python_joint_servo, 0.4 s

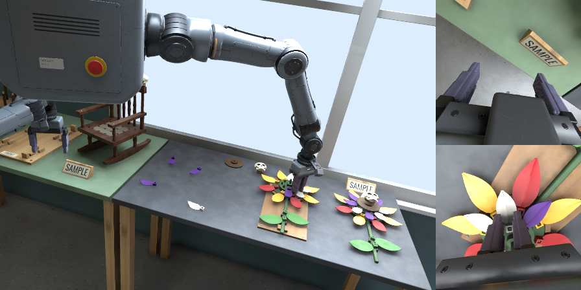R joints 30 90 -106 65 -16 25 63, 104 -770 51, 0 0 -100, -34 94 0, 19. L joints -25 16 -24 132 14 -103 15, 250 170 123, 0 0 -100, 0 -100 0, 94. Torso joints 509. Base. Camera -874 -181 739, 87 -21 -45, -17 -98 13
right.servo_j([0.529, 1.579, -1.845, 1.127, -0.278, 0.434, 1.106])
right.gripper.move(0.019)
left.servo_j([-0.428, 0.278, -0.425, 2.301, 0.245, -1.805, 0.262])
left.gripper.move(0.094)
torso.move(0.509)
base.move(0.000, 0.000, 0.000)

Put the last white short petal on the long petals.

right.servo_j([0.540, 1.613, -1.828, 1.170, -0.307, 0.418, 1.088])
